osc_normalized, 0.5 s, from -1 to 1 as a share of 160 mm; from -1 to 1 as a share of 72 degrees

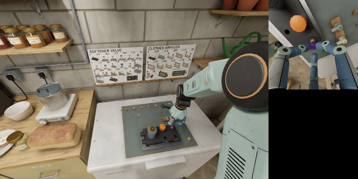R 400 -106 125, 0 0 -100, 49 -87 1, 20, tips 0 -18 144, 18 5 145, -14 11 145. Base. Camera 56 197 704, 77 -12 -63, -15 -99 0

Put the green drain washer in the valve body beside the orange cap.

[0.001, -0.133, 0.104, 0.000, 0.004, -0.226, 0.60, 0.000, -0.029, 0.015, 0.007, 0.037, 0.010, -0.035, -0.001, 0.013, 0.000, 0.000, 0.000]
